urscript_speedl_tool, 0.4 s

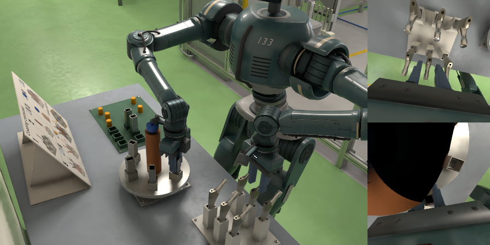R -19 792 897, 0 100 0, 49 0 87, 19. L 208 727 752, -1 100 -1, -51 0 86, 33. Base. Camera 895, 1 57 82, 100 -1 0

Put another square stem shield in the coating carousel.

speedl(in_tool([0.000, 0.000, 0.011, 0.00, -0.01, 0.00]), a=5) # right
rq_move(180) # right
speedl(in_tool([0.000, 0.000, 0.000, 0.00, 0.00, 0.00]), a=5) # left
rq_move(179) # left
set_base([0.000, 0.000, 0.000])
